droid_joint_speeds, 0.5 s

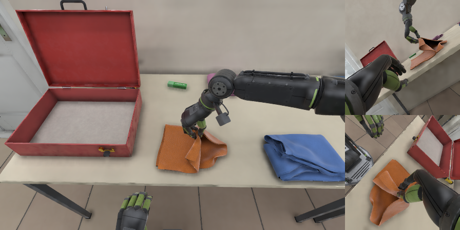R joints 90 34 -102 96 99 -59 -31, 450 -86 117, 0 -27 -96, 2 96 -27, 1, tips 17 37 125, 22 54 127, 9 53 126, -12 47 122, -28 49 109. L joints 5 42 -97 126 -83 -85 96, 241 78 43, 71 -13 -69, -69 11 -72, 18, tips 15 -31 124, 21 -63 125, 4 -63 125, -13 -64 122, -28 -66 109. Torso joints 423. Base. Head 0 48. Camera 100 0 611, 67 0 -74, 0 -100 0

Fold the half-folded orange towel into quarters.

[-0.03, 0.08, 0.02, 0.02, 0.03, 0.03, -0.08, 1.00, 0.000, 0.000, 0.000, 0.000, 0.000, 0.000, 0.000, 0.000, 0.000, 0.000, 0.000, 0.000, 0.000, 0.000, 0.000, 0.00, 0.00, 0.00, 0.00, 0.00, 0.00, 0.00, 0.81, 0.000, 0.000, 0.000, 0.000, 0.000, 0.000, 0.000, 0.000, 0.000, 0.000, 0.000, 0.000, 0.000, 0.000, 0.000, 0.000, 0.000, 0.000, 0.000, 0.00, 0.00]
